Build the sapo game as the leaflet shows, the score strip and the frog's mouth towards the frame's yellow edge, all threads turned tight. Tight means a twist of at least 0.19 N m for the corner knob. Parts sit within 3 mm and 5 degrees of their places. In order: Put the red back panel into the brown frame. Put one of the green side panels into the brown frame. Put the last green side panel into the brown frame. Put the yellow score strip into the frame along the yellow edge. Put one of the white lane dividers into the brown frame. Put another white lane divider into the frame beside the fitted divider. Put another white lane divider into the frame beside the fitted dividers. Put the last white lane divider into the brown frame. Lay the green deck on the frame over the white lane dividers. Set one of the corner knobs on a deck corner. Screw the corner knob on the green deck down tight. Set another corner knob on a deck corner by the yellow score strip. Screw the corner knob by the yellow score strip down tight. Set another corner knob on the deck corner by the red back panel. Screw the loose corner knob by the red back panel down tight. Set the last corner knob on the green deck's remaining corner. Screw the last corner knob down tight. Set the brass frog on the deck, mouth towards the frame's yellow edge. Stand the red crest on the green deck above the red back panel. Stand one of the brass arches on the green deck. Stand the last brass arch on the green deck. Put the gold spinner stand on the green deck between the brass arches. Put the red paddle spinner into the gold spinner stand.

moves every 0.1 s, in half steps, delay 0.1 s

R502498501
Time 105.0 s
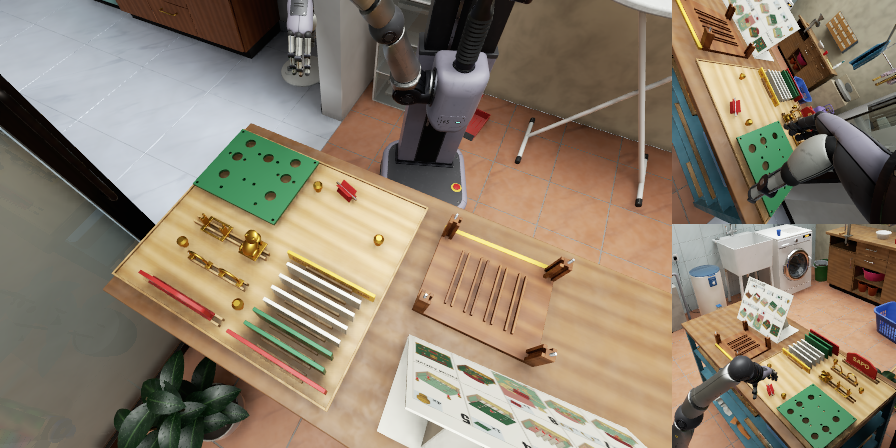C561 R480617424499600500489500401081t513490603i518589604m503590605r489590602e527625467

hold
Ri501500500r500491501
Rm501500500r500464495
Ri502500500m502500500r502447473
Rr502457456
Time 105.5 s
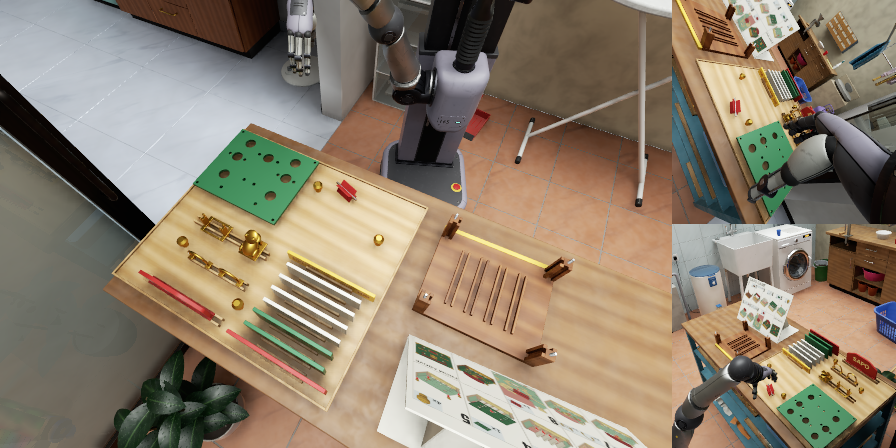C561 R480617424499600500489500401081t513490603i518589604m504590605r489576603e527625467

Rr502481464
Rr501496482
Rr500499494
Rr500500495
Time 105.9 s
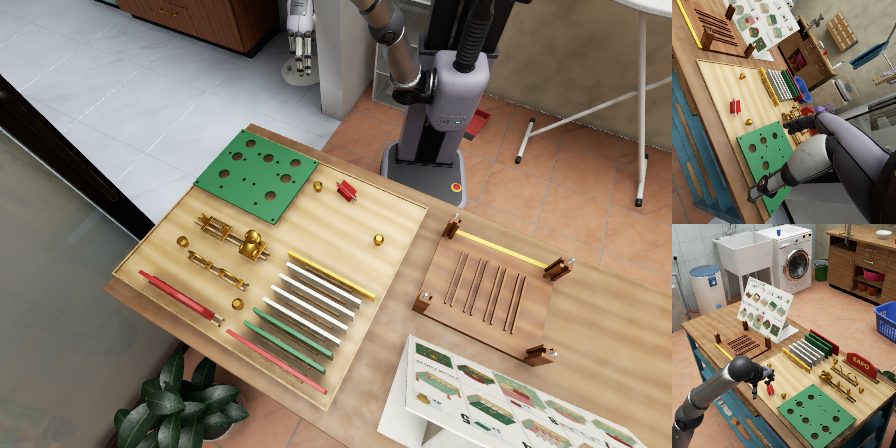C561 R480617424499600500488500401081t513489603i520589604m505590605r491533560e527625467

R503498499
R503492499r500501498e502492501
R503482499e502482501
R503472499e503472499
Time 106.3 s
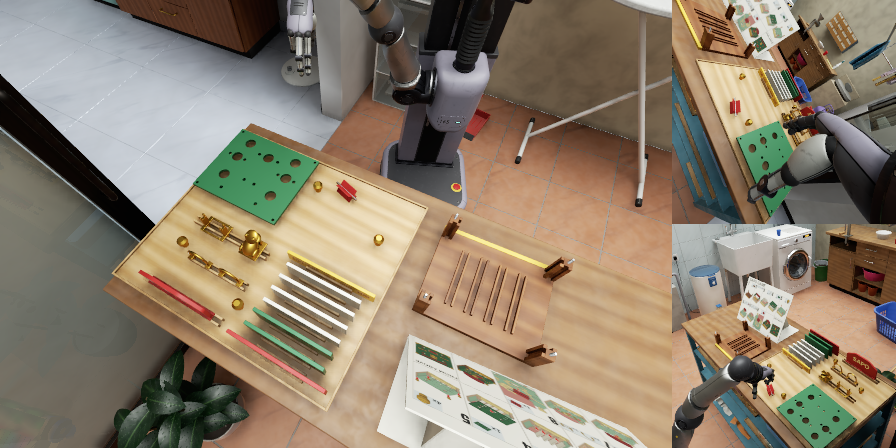C561 R480616424499600500489500401081t513489603i520589604m505590605r491534556e527625467

R502462501e501462498
R502452501e500454500
R502442501e493450502
R502432501e478452502
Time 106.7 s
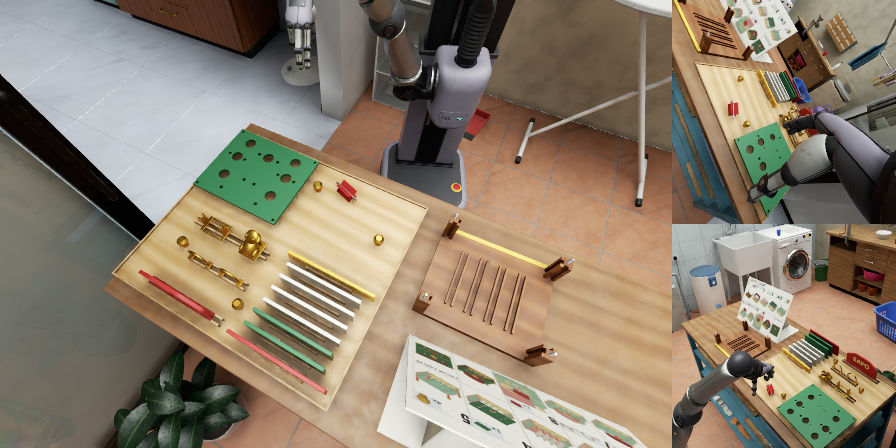C561 R480611424499600500489500401081t513489603i520589604m505590605r491534556e527620467

R503428499e463458503
R503432499e472454500
R503438499e487448499
R502440501e496444499
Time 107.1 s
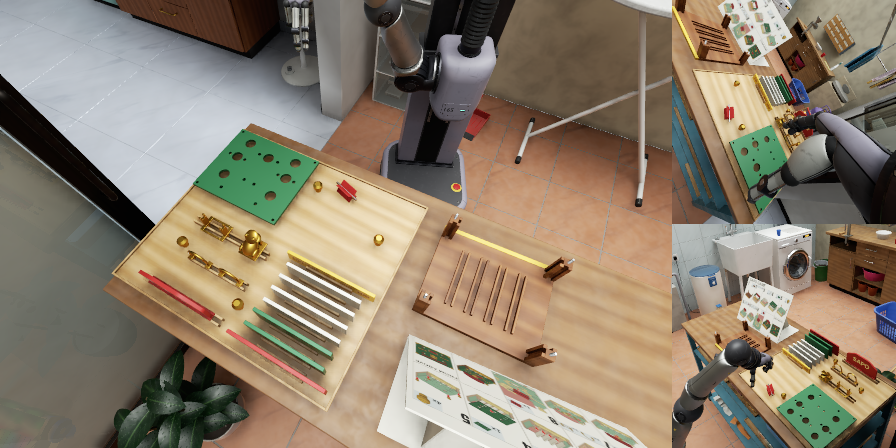C561 R480601424499600501488500401081t513489603i520589604m505590605r491534556e523613467

R502440501e500442500
R502440501e497442501
R502442501e502440501
R503440499e496446500
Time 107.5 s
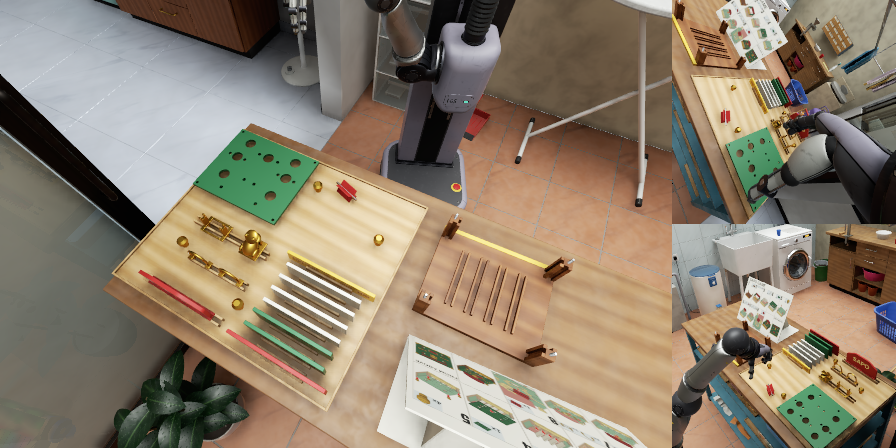C561 R480592424499600501488501401081t513489603i520589604m505590605r491534556e523604467

R503440499e500442500
R503438499e496442500
R502438501e493444502
R502438501e494444500
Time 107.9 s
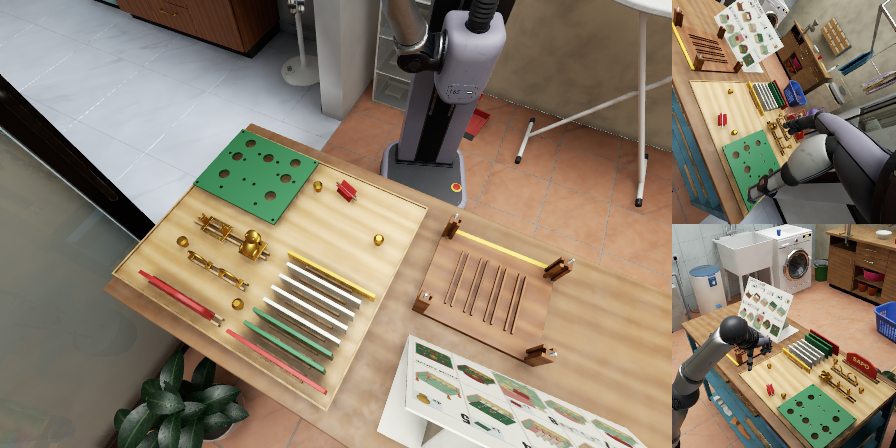C561 R480583424499600501488500401081t513489603i520589604m505590605r491534556e523595467

R502440501e503440499
R503440499e500440500
R503440499e504438500
R503438499e497442501
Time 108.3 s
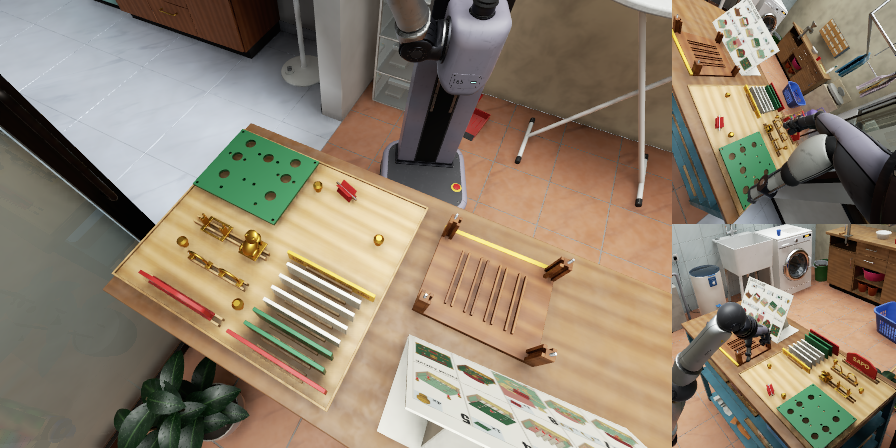C561 R480574424499600501488501401081t513489603i520589604m505590605r491534556e522586467

R502440501e506438500
R503440499e502440501
R504438501e500442500
R504438501e496444500
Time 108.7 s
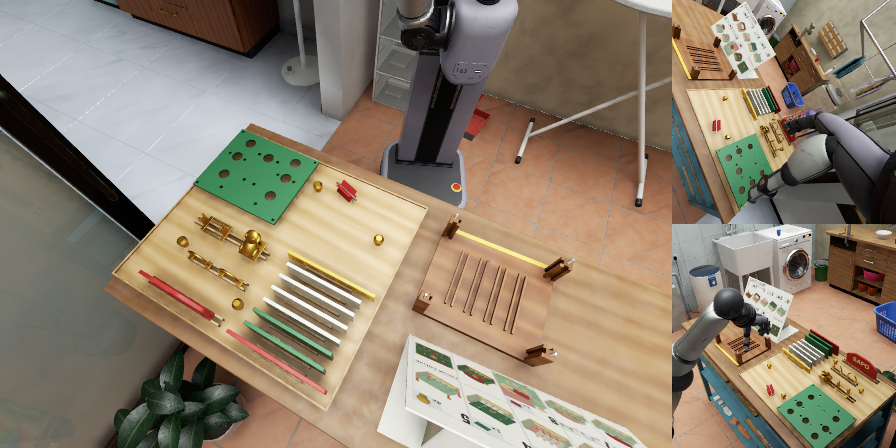C561 R479564424499600500488500401081t513489603i520589604m505590605r491534556e523576467

R502440501e496444500
R503442499e500442500
R503442499e504440500
R503442499e504440500
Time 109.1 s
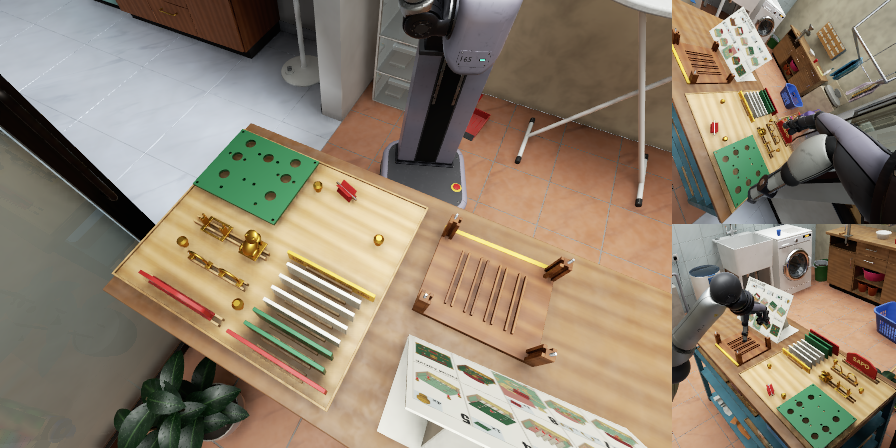C561 R480555424499600501488500401081t513489603i520589604m505590605r491534556e522568467

R503438499e497442501
R502438501e502440501
R502438501e497440501
R504440501e502440501
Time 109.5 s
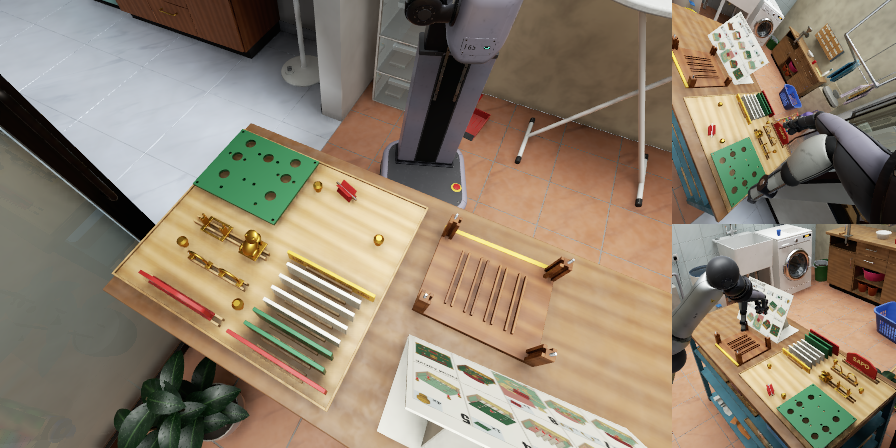C561 R480546424499600500489500401081t513489603i520589604m505590605r491534556e523558467

R504444500e511438500
R504452500e529430498
R503460499e533434498
R503472499e524452499
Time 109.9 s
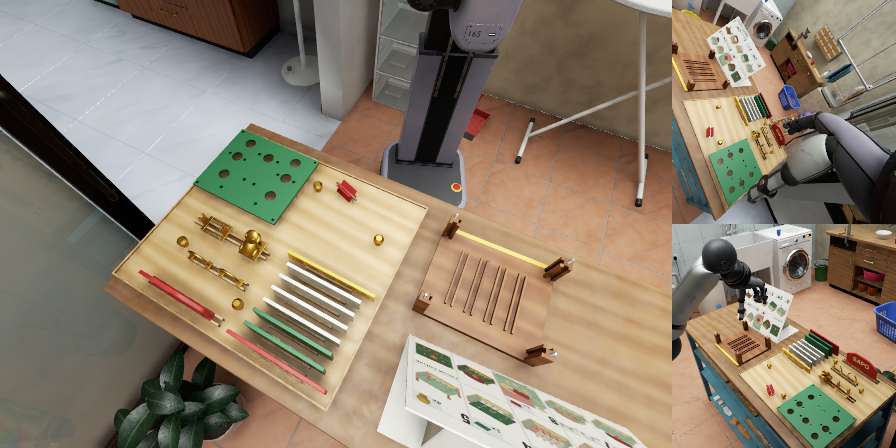C561 R480537424500600500488500401081t513489603i520589604m505590605r491534556e524548467

R502482501e511474500
Re502490501
hold
hold
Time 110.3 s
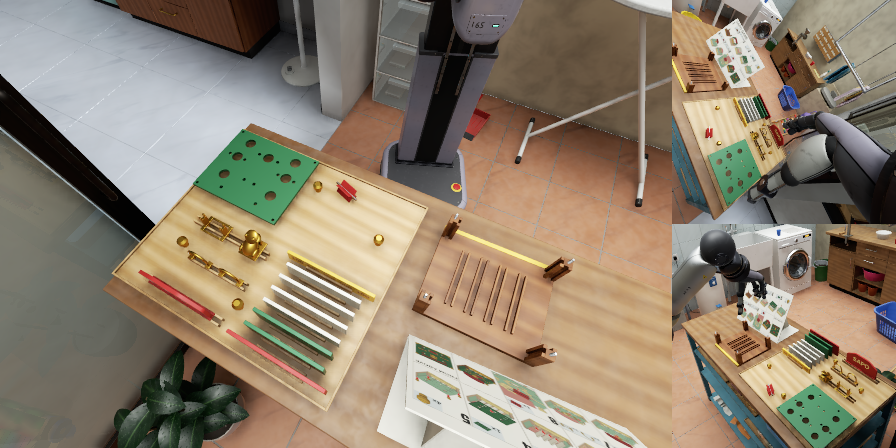C561 R479534424499600500489500401081t513489603i520589604m505590605r491534556e527542467

hold
R504498500 B500499501
B500497506
B500493514
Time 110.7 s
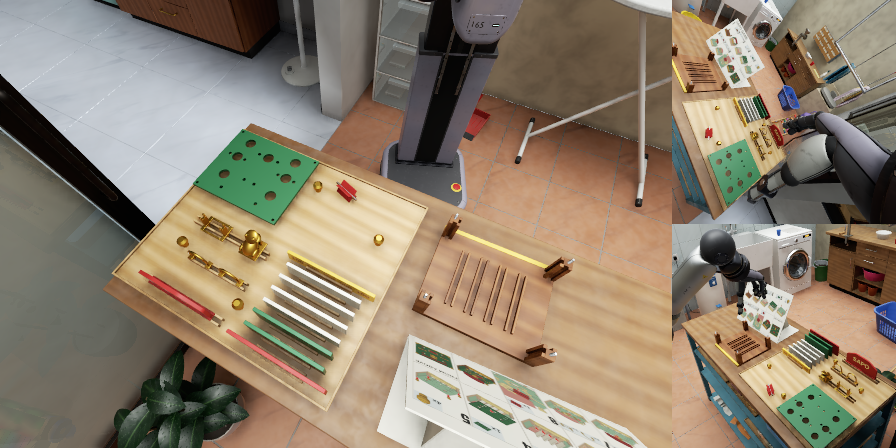C561 R480534423499600500489500401081t513489603i520589604m505590605r491534556e527542467

B500488523
B499483532
B499479540
B500476548
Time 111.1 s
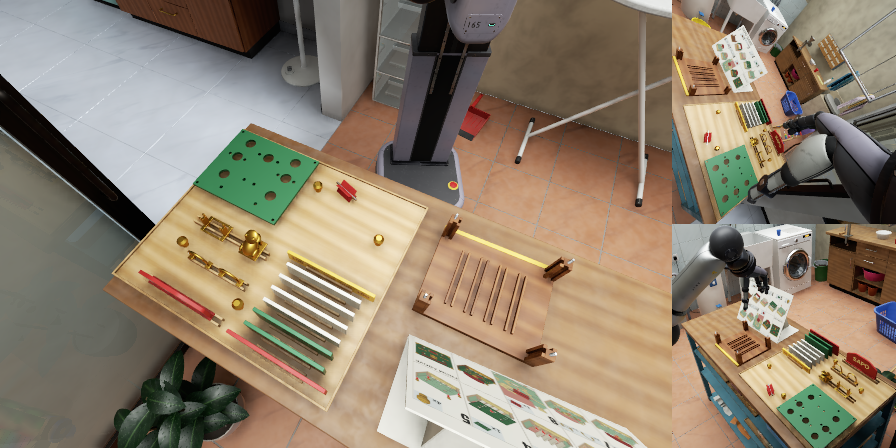C561 R480534416499600500496500400081t513489603i520589604m505590605r491534556e525542463

B500472555
B500469561
B500465567
B501463572
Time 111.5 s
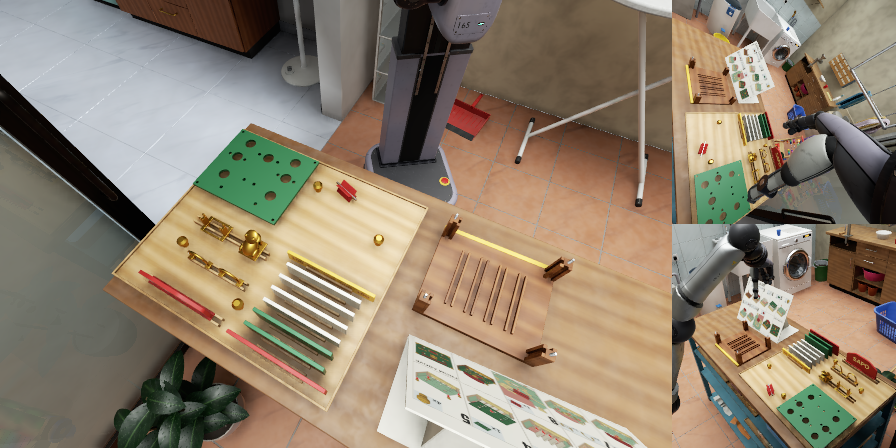C561 R483534399499600500513500401081t513489603i520589604m505590605r491534556e520542454

B501460577
B501459581
B501457583
B501457585
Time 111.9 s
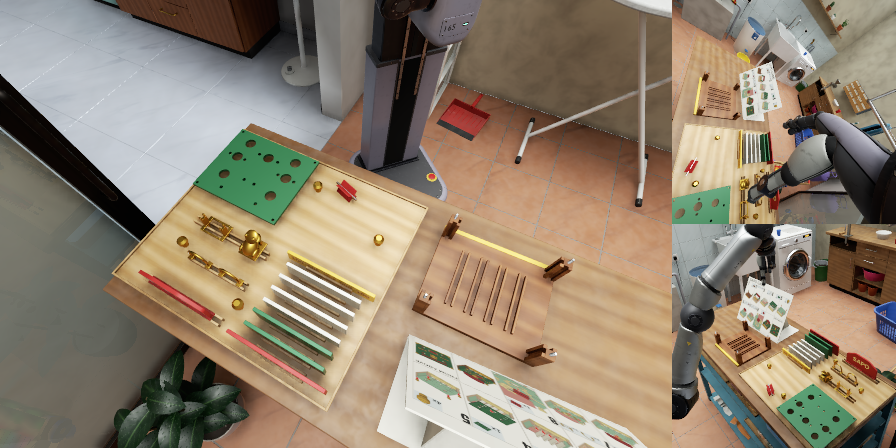C561 R492534377499600500535500406081t513489603i520589604m505590605r491534556e515542440

B502456586
B502456586
B501456584
B501458583
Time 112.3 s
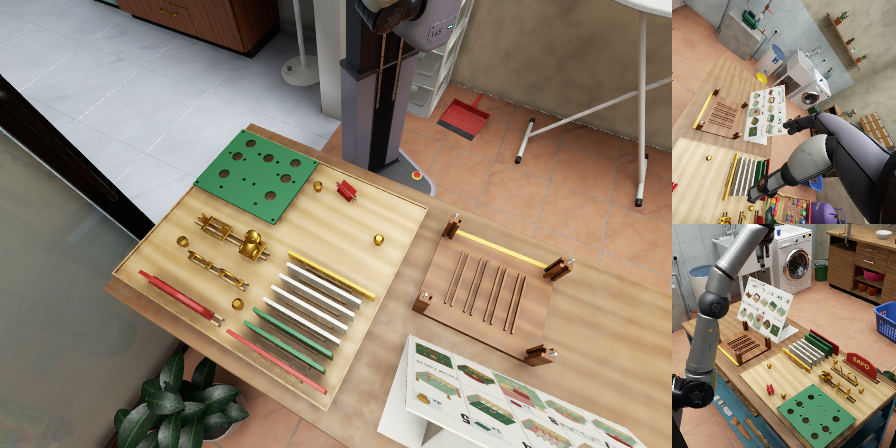C561 R507534356499600500557500418081t513489603i520589604m505590605r491534556e514542422

B501459580
B501461576
B500463572
B500466567
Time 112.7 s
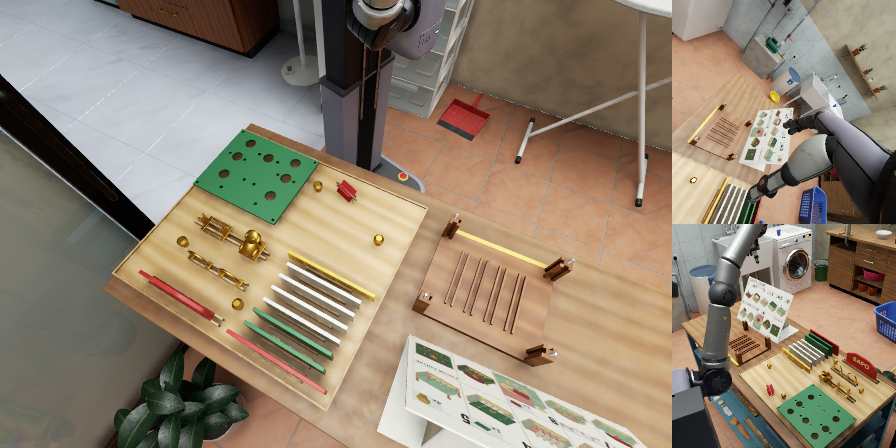C561 R525534340499600500574500433081t513489603i520589604m505590605r491534556e517542406

B500469561
B500472554
B500476547
B500480539
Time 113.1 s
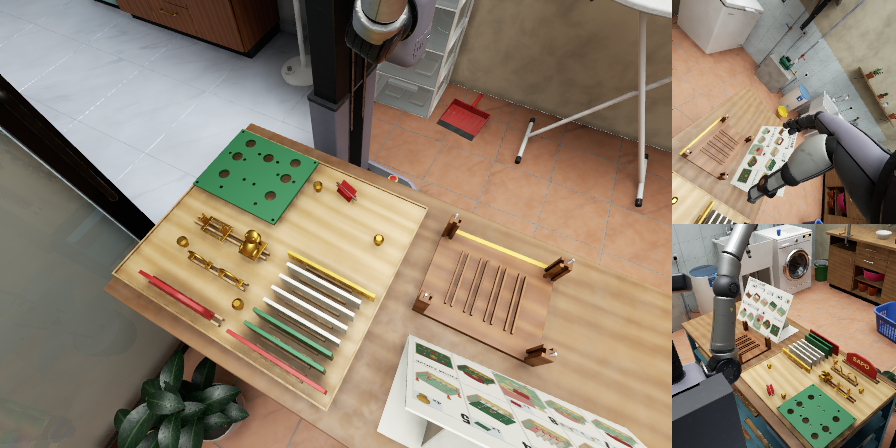C561 R540534332499600500585500447081t513489603i520589604m505590605r491534556e521542395

B500484531
B500489522
B500493514
hold
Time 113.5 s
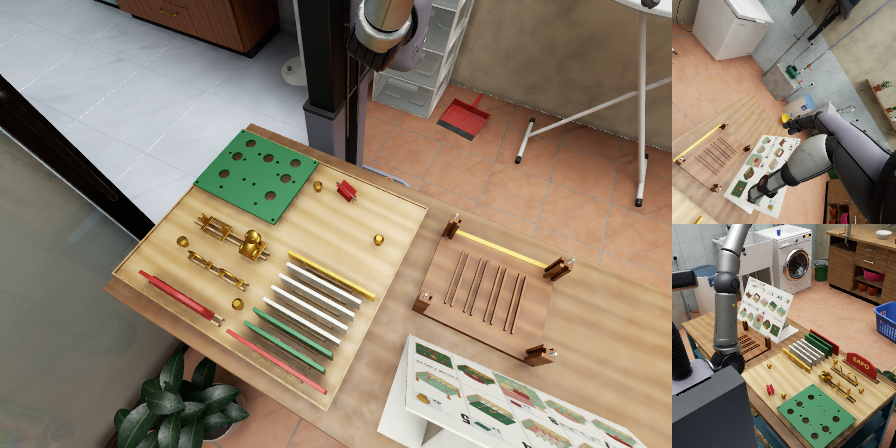C561 R548534328499600500589500454081t513489603i520589604m505590605r491534556e525542389

hold
hold
hold
hold
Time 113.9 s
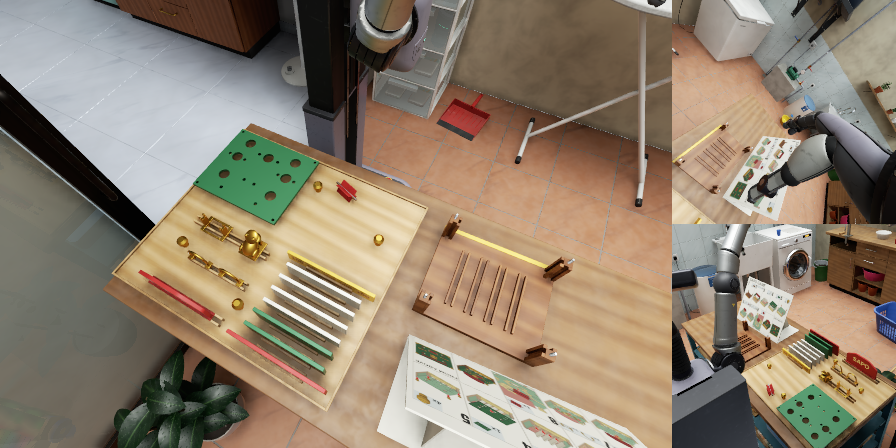C561 R549534328499600500589500455081t513489603i520589604m505590605r491534556e525542388

hold
hold
R499502502t500501500i500499500m500499500
R490516494500506500500t500509501i500488501m500491500
R476536484500514500500t500511501i500485501m500488500
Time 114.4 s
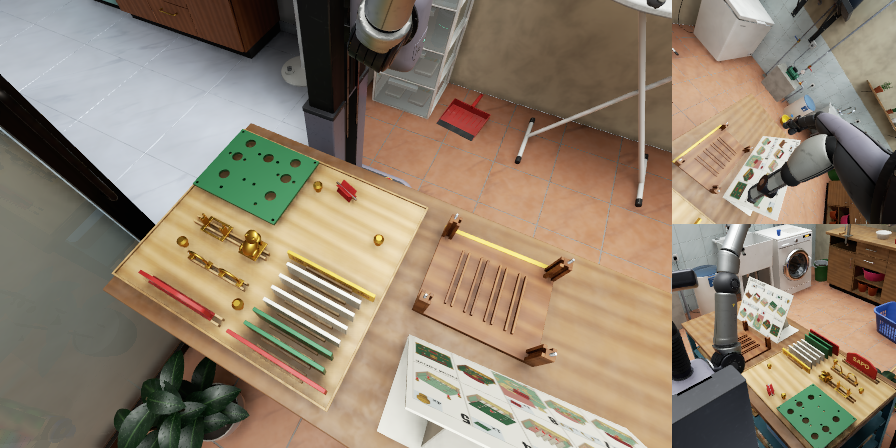C561 R549534328499600500589500455081t513490603i520588604m505589605r491534556e525542388

R455564472500526500500t500515501i500487500m500488500
R439588463500534500500t500513500i500489500m500488500
R427604457499540502500t500512500i500488500m500488500e538492540
R420612452499542502500t500513500i500488500m500488500e548504519
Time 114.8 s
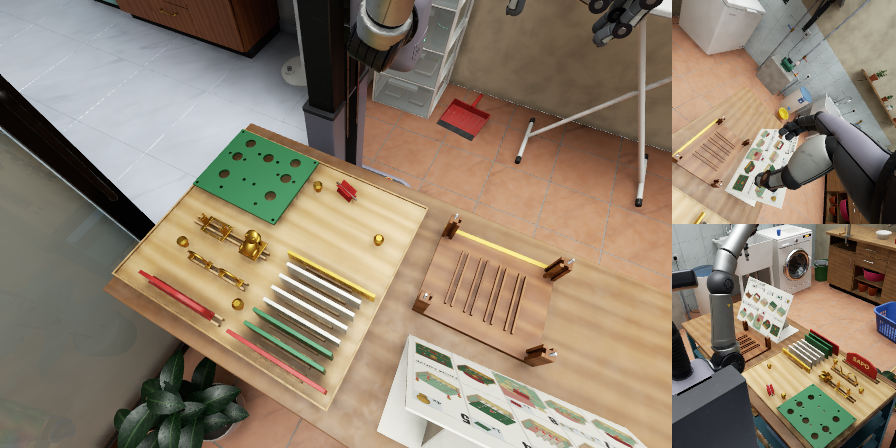C561 R544542324500600500584500445056t513505605i520572605m505575605r491534556e527540395

R419614449499544502500t500512500i500488500m500488500e554512499
R420614447499546502500t500510500i500490500m500488500e541514488
R419614449499546502500t500509500i500495500m500492500e530514479
R419614449499546502500t500503500i500496500m500494500e519516473
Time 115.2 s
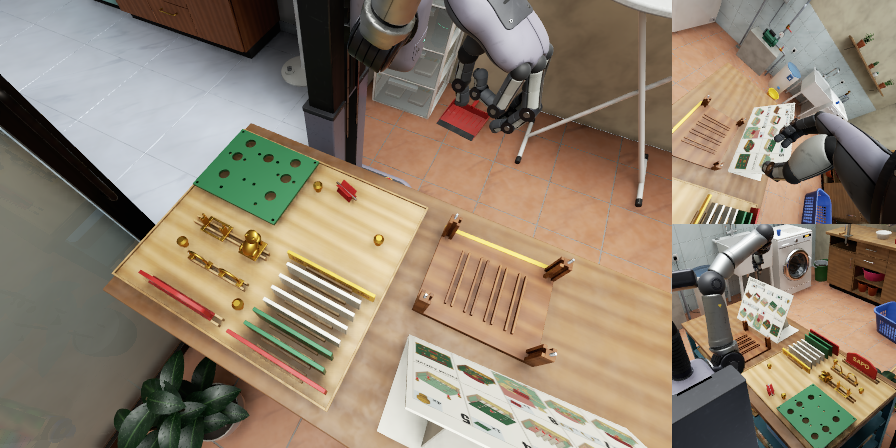C561 R531560316500600500569500428027t513519605i520557606m505560606r491534556e534540397

R419612449499544502500t500504500e511518466
R419614449499544502500t501506498i500495499m500496499r500500499e506520457
R419614449500544500500t500502500i500499500m500499500r501500500e502524451
R419614449500546500500i500501500r501500500
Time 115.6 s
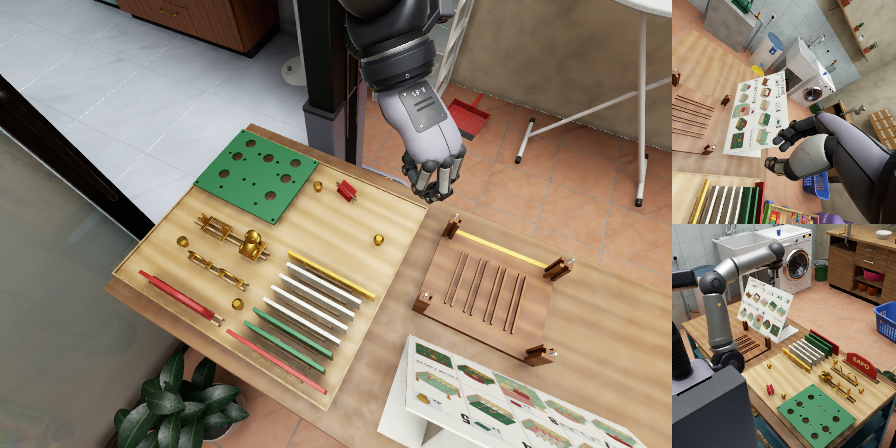C561 R519577307500600500550500414015t513525604i520552605m505553605r491534555e536543392

R421614450500544500500r500500501
R422614448499544502500r499500500
R422614448499544502500
R420614447499546502500e484546430
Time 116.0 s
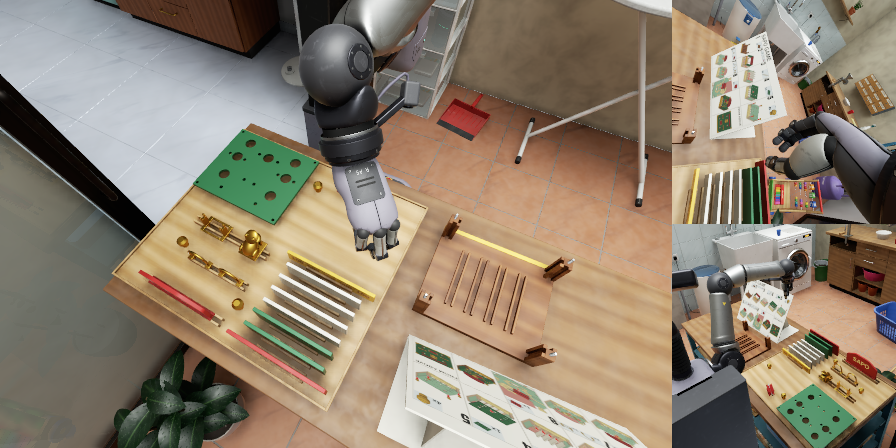C561 R506595299500600501529501404016t513525605i520553605m505553605r492534556e535547384

R419614449499546502500
R419614449499544502500
R422614448497544501500
R422614448498544499500
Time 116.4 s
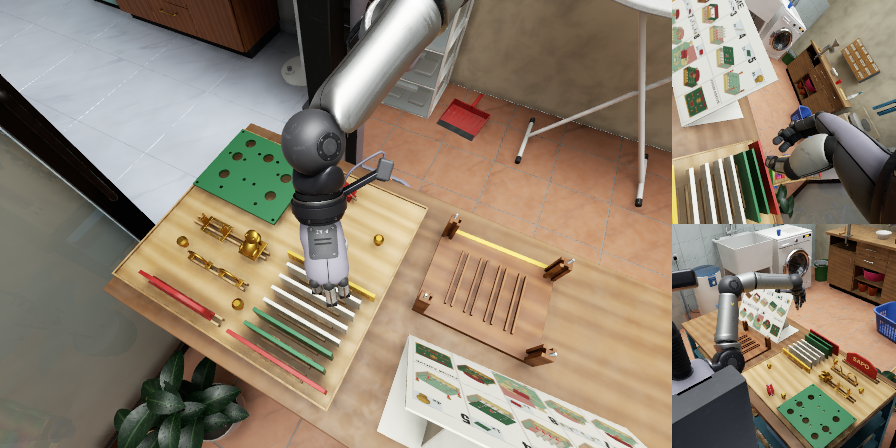C561 R494613290500600501505501400016t513525605i520553605m505553605r491534555e532554373

R420614447498544499500
R420614447500544500500
R420614447499544502500
R422612448499544502500
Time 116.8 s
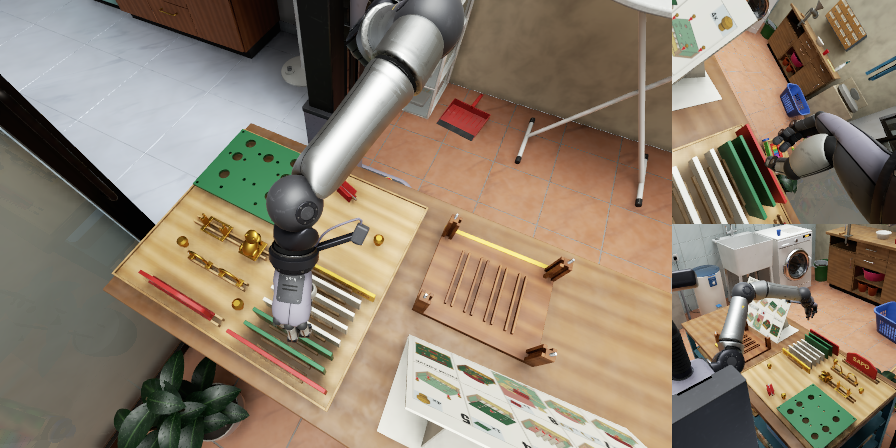C561 R481631281500600501481501402016t513525605i520553605m505553605r491534555e526566362

R423612449497542501500
R430610454498540499500
R445596466498530499500
R465578480498520499500
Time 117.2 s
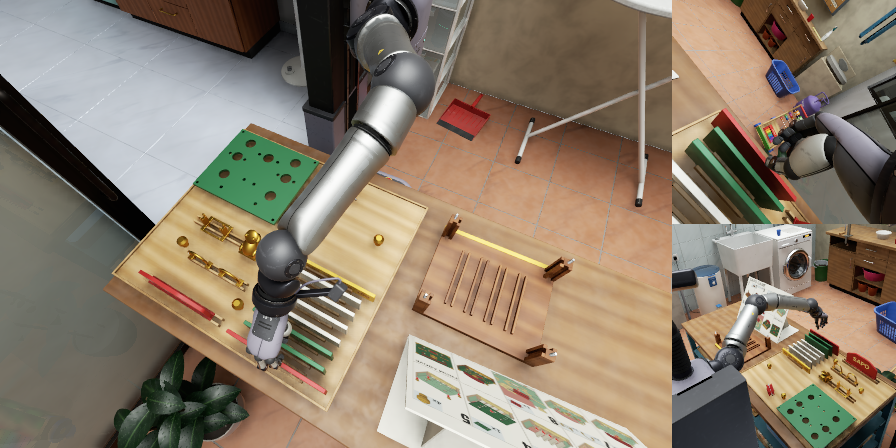C561 R469649273500600501459501409016t513525605i520553605m505553605r491534555e519583352

R484548492
R494524498
hold
R499502502
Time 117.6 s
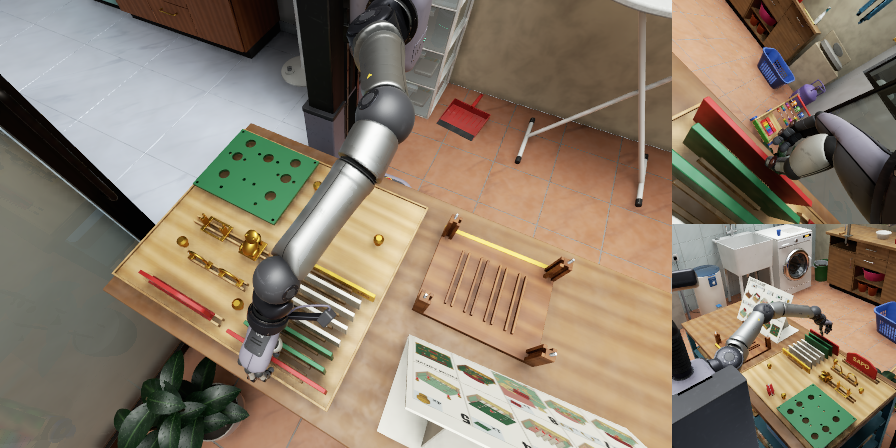C561 R465659270500600501452501412016t513525605i520553605m505553605r491534555e515592350

hold
hold
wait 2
R503496503
R505496504
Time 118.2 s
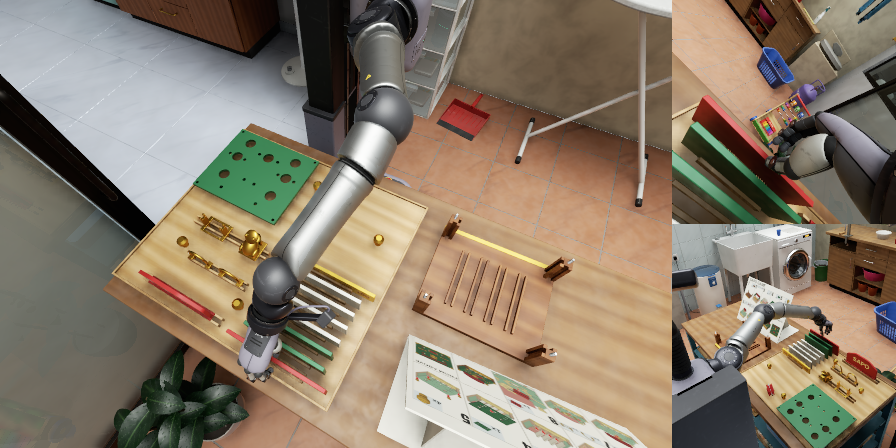C561 R465660270500600500452500413016t513525605i520553605m505553605r491534555e514592350

hold
hold
hold
hold
R500514506
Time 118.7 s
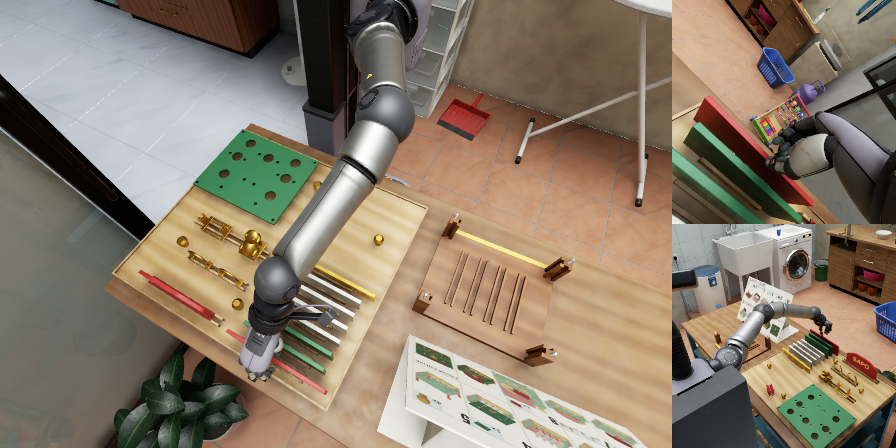C561 R465660270500600500452500412016t513525605i520553605m505553605r491534555e515592350

R498530510499500502500
R498542510
R500542506
R500530504
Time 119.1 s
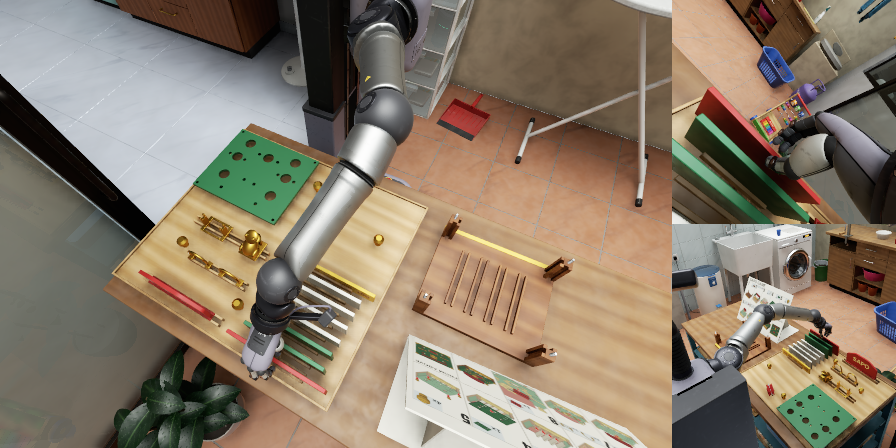C561 R465663271500600500452500413016t513525605i520553605m505553605r491534555e515593350

R501516503
hold
hold
hold
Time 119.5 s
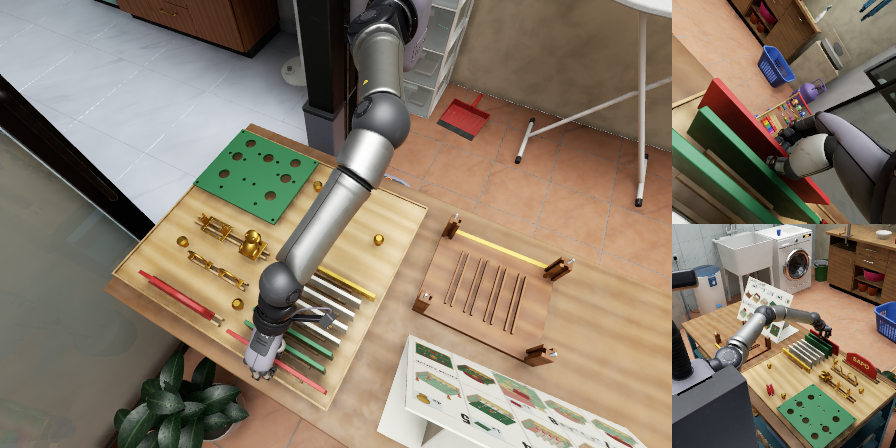C561 R465667271499600500452500412016t513525605i520553605m505553605r491534555e514594350

Rt500505500i500496500m500495500
Rt500506500i500495500
Rt500506500i500495500m500494500
Rt500506500i500494500m500494500
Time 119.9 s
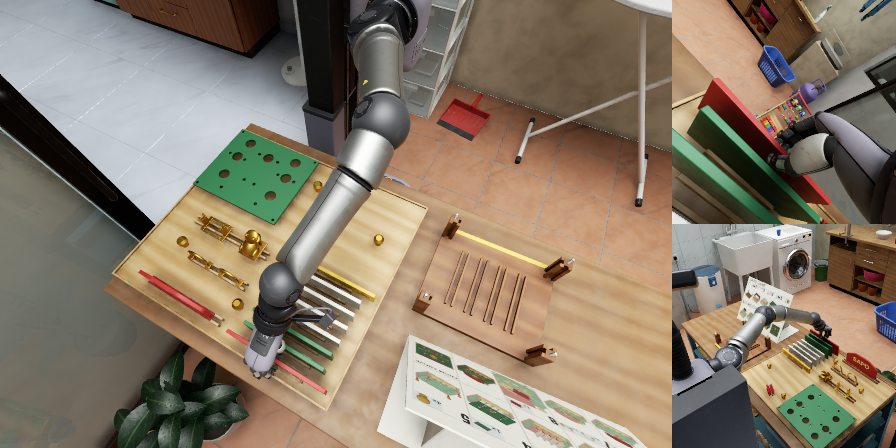C561 R465667271499600500452500412008t513529605i520550605m505549606r491534555e514595350

Rt500501500i500494500m500499500
Rt500503499i500499500m500498499
Rt501511496i499497498m500496497r500500499
Rt501518493i498495497m500493496r500500497
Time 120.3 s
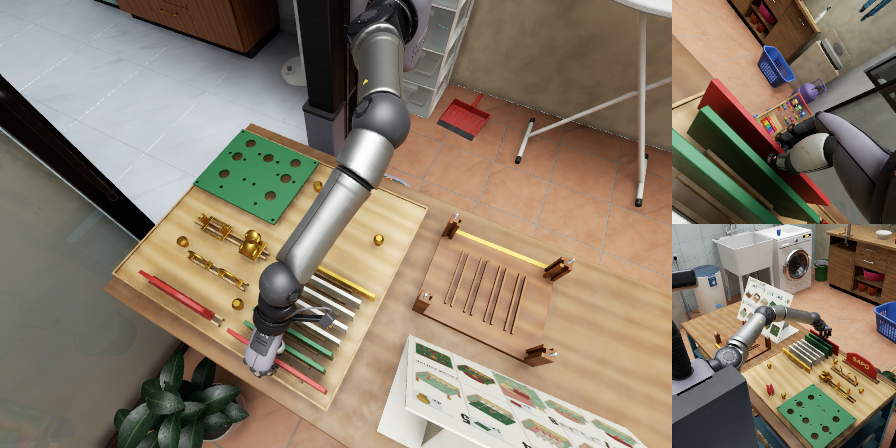C561 R465667271499600500452500412005t513529605i520547606m505547606r491534555e514594350

Rt502520492i498492496m499491495
Rt502518493
R501492503r500500498e503504499
R501474503i498491497r500500498e509498499
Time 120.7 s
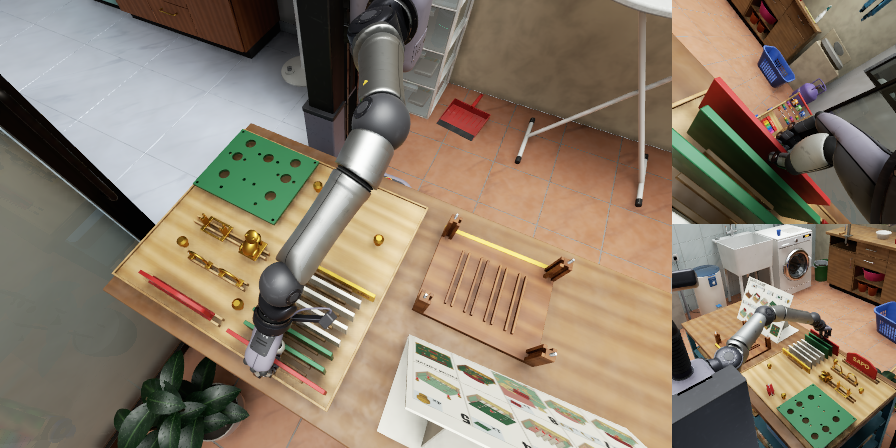C561 R465667271499600500452500412003t513532605i520547605m505547605r491534553e514595350

R501450503r500500498
R501422503m500491496r500500498
R503400503
R503386503r500501498
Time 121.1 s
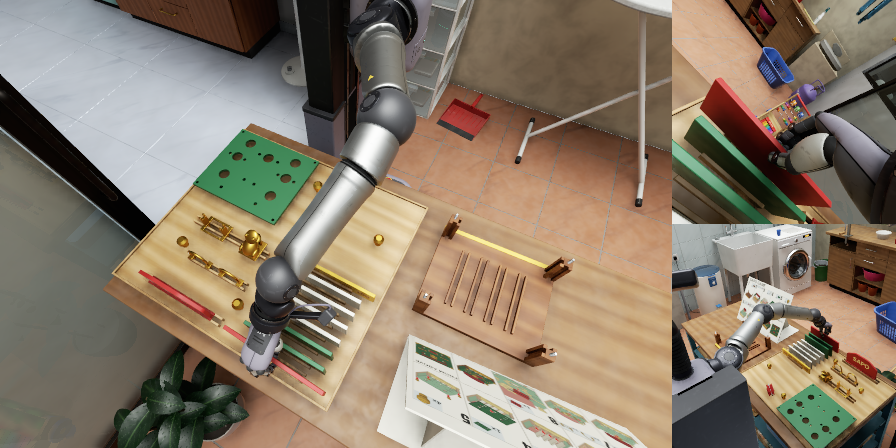C561 R465660271499600500452500412003t513532605i520547606m505547605r491534550e516592350

R509378504
R524376505500500500500
R542374508r500501498
R560372512e556450522
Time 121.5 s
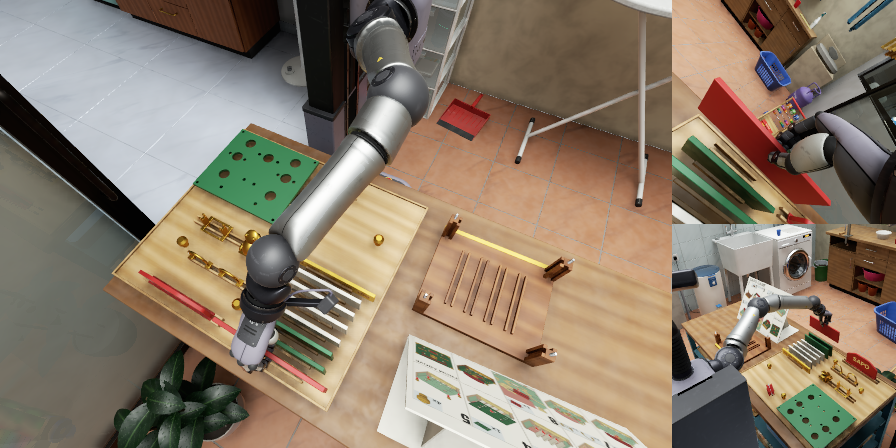C561 R467642272500600500452500412003t513532605i520547606m506547605r491535548e519584352

R571372515e563452527
R580372516e562456528
R582374515500498500500e555460530
R582374515
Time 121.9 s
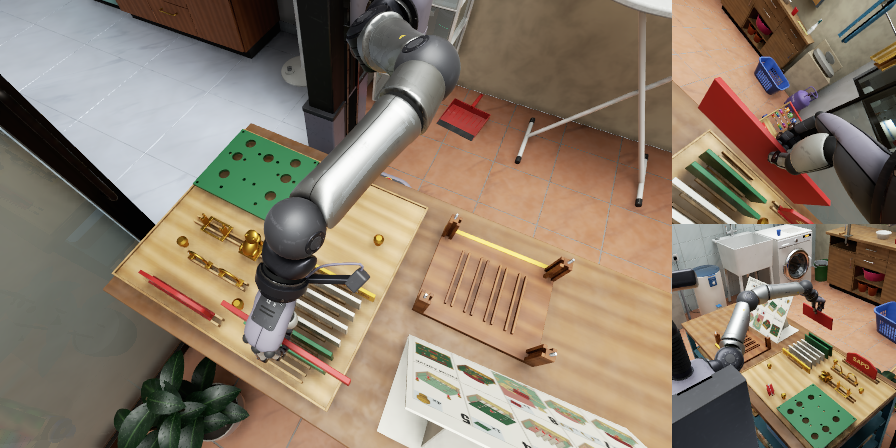C561 R477622273499600500452500412003t513532605i520547606m506547605r491536547e528576356

R584378516501498503500
R598394519
R612418520
R627462521502498501500
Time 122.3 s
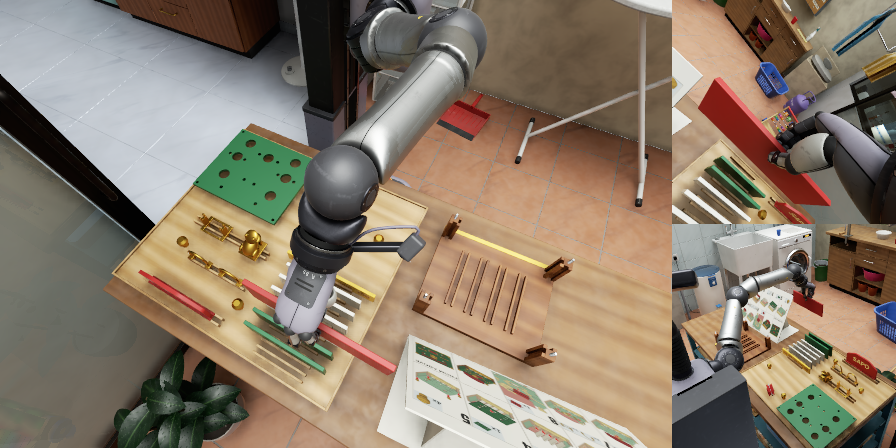C561 R491605276499600500453499412003t513532605i520547606m506547605r491536547e536571361

R632502524e591514537
R632538524502498501500e595530537
R632556524e595540537
R631566523
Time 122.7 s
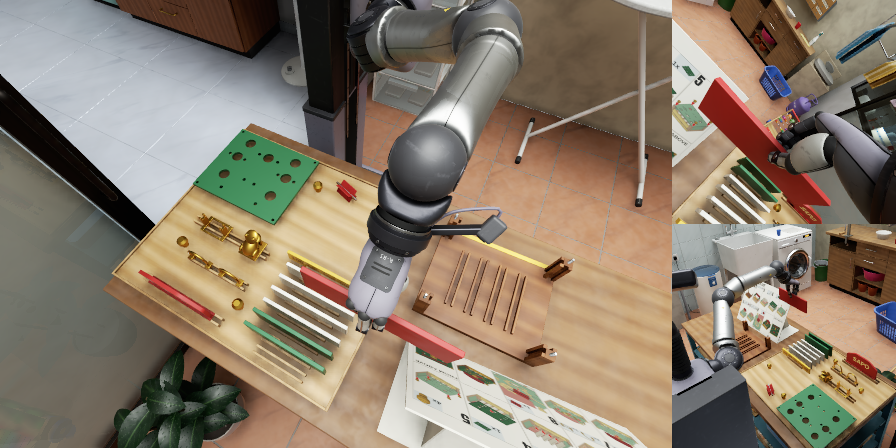C561 R511605279498600501453500412003t513532605i520547606m506547605r491536547e549571367

R629570522501498503500
R628570524
R626570523
R628570524e560556538
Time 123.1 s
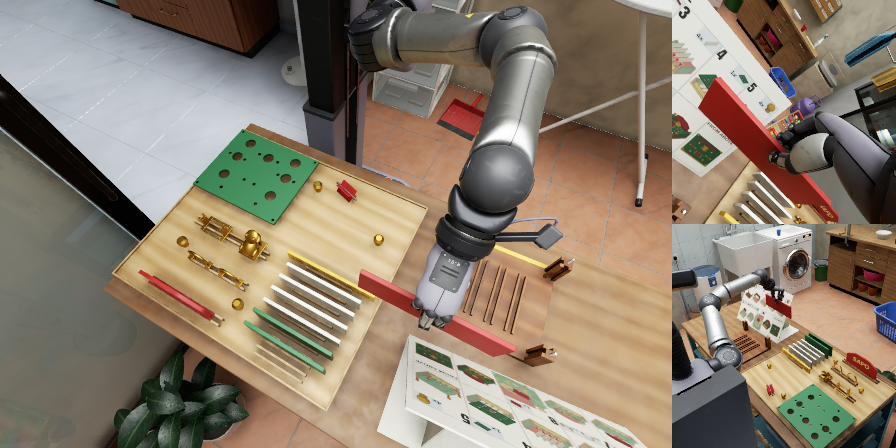C561 R531616282497600501454499411003t513532605i520547606m506547605r491536547e563578374

R626570523502498501500e554558538
R626570523e548558538
R624572523e541558533
R610580519500498500500e533560526
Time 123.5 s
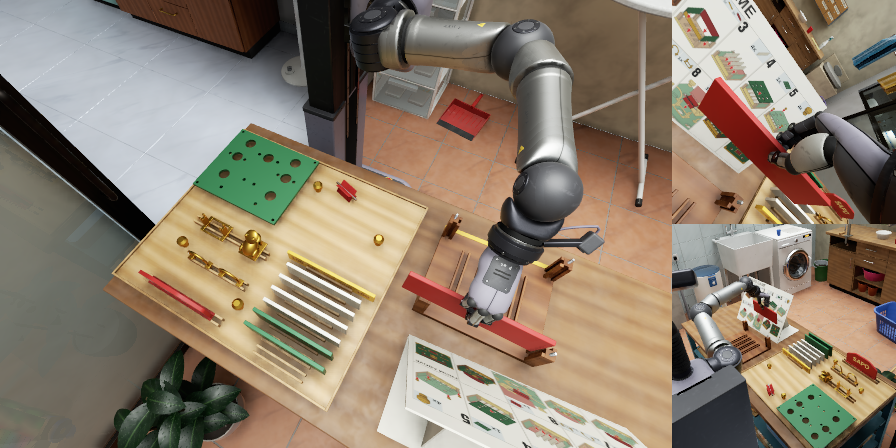C561 R551627285496600501455500411003t513532605i520547606m506547605r491536547e572586380

R590586518
R560582512
R533570509
R513546505
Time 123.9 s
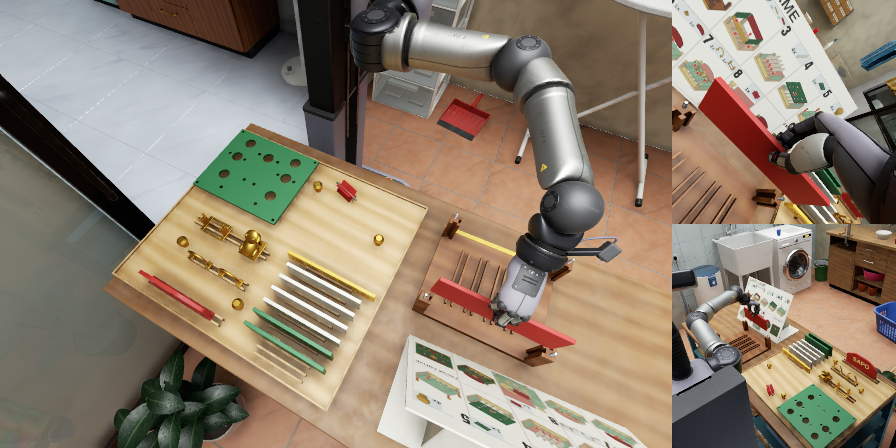C561 R565640288496600501455500411003t513532605i520547606m506547605r491536547e576595384

hold
hold
hold
hold
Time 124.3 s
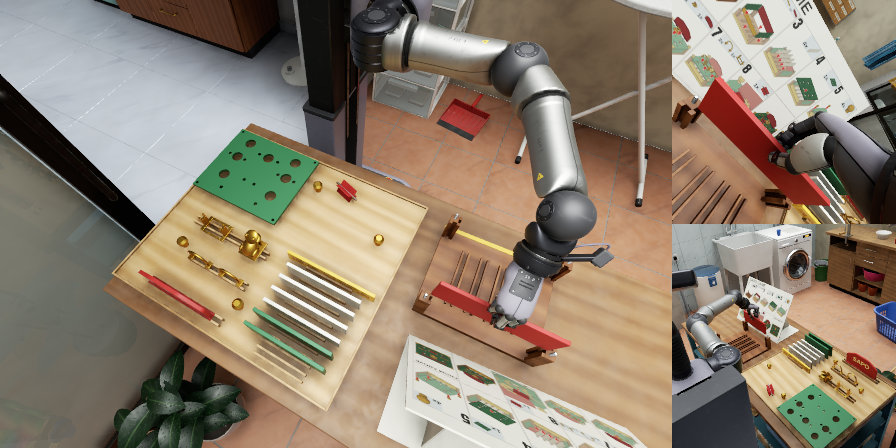C561 R566645288496600501455500411003t513532605i520547606m506547605r491536547e577598384

hold
hold
R497496503
hold
R497496503
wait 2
R499504502497498501500
R502512501497498503500
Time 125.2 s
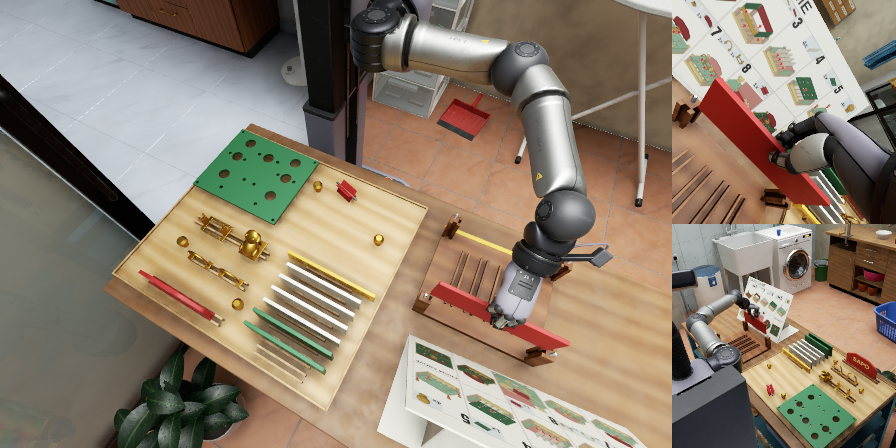C561 R566645288496600501455500411003t513532605i520547606m506547605r491536547e577598384

R502512501497498503500
R501508503497498503500
hold
hold
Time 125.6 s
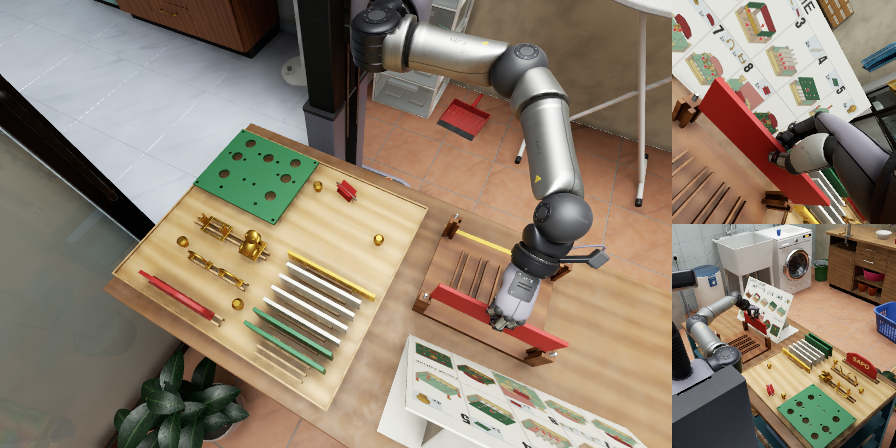C561 R566646287495600500456498410003t513532605i520547606m506547605r491536547e577599384

hold
hold
R502498501
hold
R502500501
